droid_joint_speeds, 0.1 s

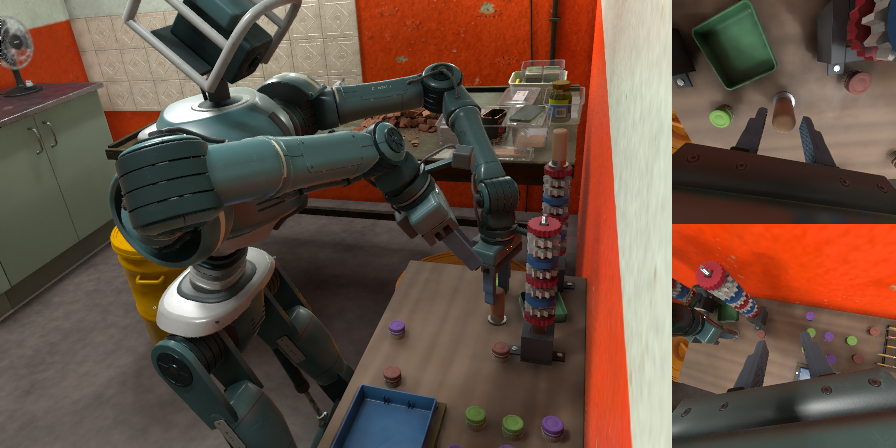R joints 128 42 -117 123 -97 55 62, 466 -101 305, 52 23 -82, 40 -92 0, 42. L joints 95 29 -119 92 -86 63 41, 478 141 72, 1 0 -100, -35 -94 0, 43. Torso joints 385. Base. Camera 597 -815 741, -38 80 -46, 92 37 -12

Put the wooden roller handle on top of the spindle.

[0.00, 0.01, 0.00, 0.00, 0.00, 0.00, 0.00, 0.61, -0.12, -0.06, -0.03, -0.08, -0.07, -0.08, 0.02, 0.61, 0.000, 0.000, 0.000, 0.00]
